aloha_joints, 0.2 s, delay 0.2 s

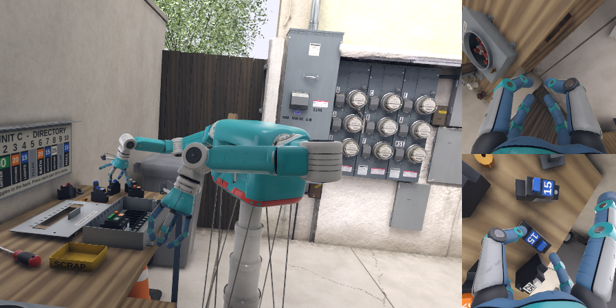R joints 27 62 -17 88 -131 89 -34, 495 -547 82, 24 -24 -94, -68 -74 2, 55, tips 0 -34 123, 96 0 108, 0 34 123, -92 0 112. L joints 67 82 -66 113 -109 71 -70, 501 390 184, 42 9 -90, -45 -85 -29, 27, tips 0 21 123, 21 0 123, 0 -20 123, -21 0 123. Torso joints 501. Base. Camera 693 1050 521, -47 -87 -17, -88 46 9
[1.161, 1.432, -1.152, 1.965, -1.902, 1.236, -1.226, 0.22, 0.000, 0.021, 0.123, 0.021, 0.000, 0.123, 0.000, -0.020, 0.123, -0.021, 0.000, 0.123, 0.473, 1.078, -0.298, 1.540, -2.292, 1.548, -0.596, 0.43, 0.000, -0.034, 0.123, 0.096, 0.000, 0.108, 0.000, 0.034, 0.123, -0.092, 0.000, 0.112, 0.501, 0.000, 0.000, 0.000]

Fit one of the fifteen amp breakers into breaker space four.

[1.161, 1.432, -1.152, 1.965, -1.902, 1.235, -1.226, 0.22, 0.000, 0.021, 0.123, 0.021, 0.000, 0.123, 0.000, -0.020, 0.123, -0.021, 0.000, 0.123, 0.461, 1.060, -0.315, 1.519, -2.310, 1.512, -0.596, 0.43, 0.000, -0.033, 0.123, 0.095, 0.000, 0.109, 0.000, 0.034, 0.123, -0.096, 0.000, 0.109, 0.501, 0.000, 0.000, 0.000]
